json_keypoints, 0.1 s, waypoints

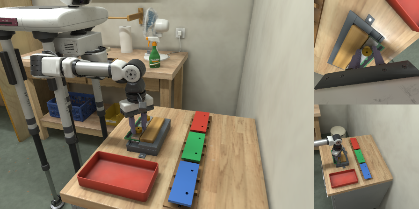R 624 -329 69, 1 1 -100, -63 -77 -1, 34. Base. Camera 923 -956 522, -30 84 -46, 94 33 -2
{"arm": {"points": [623.1, -329.8, 189.5, 641.2, -308.2, 69.7, 607.0, -350.0, 69.2]}, "base": [0.0, 0.0, 0.000]}

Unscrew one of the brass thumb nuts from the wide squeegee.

{"arm": {"points": [624.1, -329.2, 189.3, 651.6, -325.1, 69.4, 598.0, -332.8, 69.1]}}
